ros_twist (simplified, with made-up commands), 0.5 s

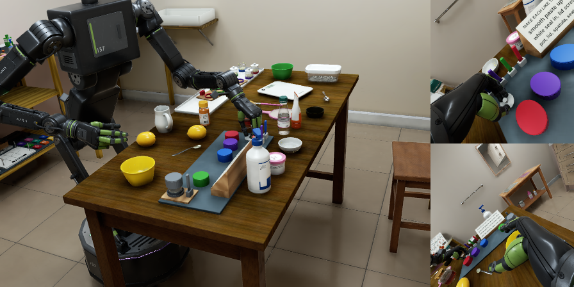R 378 -222 912, 41 88 -26, 90 -43 -1, 83, tips 15 -3 125, 23 95 127, 7 96 126, -10 40 66, -21 39 60. L 596 200 781, 5 -5 -100, -100 -2 -5, 13, tips 15 -29 124, 24 -59 125, 6 -56 125, -10 -40 66, -21 -40 59. Base. Camera 1536 -994 1514, -61 65 -45, 75 65 -9

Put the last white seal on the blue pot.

right_twist: {linear: {x: 0.000, y: 0.000, z: 0.000}, angular: {x: 0.00, y: 0.00, z: 0.00}}
right_gripper: {position: 0.083}
right_thumb: {thumb_x: 0.000, thumb_y: 0.000, thumb_z: 0.000}
right_index: {index_x: 0.000, index_y: 0.000, index_z: 0.000}
right_middle: {middle_x: 0.000, middle_y: 0.000, middle_z: 0.000}
right_ring: {ring_x: 0.000, ring_y: 0.000, ring_z: 0.000}
right_little: {little_x: 0.000, little_y: 0.000, little_z: 0.000}
left_twist: {linear: {x: 0.000, y: 0.000, z: 0.000}, angular: {x: 0.00, y: 0.00, z: 0.00}}
left_gripper: {position: 0.001}
left_thumb: {thumb_x: 0.002, thumb_y: -0.017, thumb_z: -0.004}
left_index: {index_x: -0.002, index_y: 0.008, index_z: -0.002}
left_middle: {middle_x: 0.000, middle_y: 0.003, middle_z: -0.003}
left_ring: {ring_x: 0.000, ring_y: 0.000, ring_z: -0.005}
left_little: {little_x: 0.001, little_y: 0.000, little_z: -0.003}
cmd_vel: {linear: {x: 0.000, y: 0.000}, angular: {z: 0.000}}
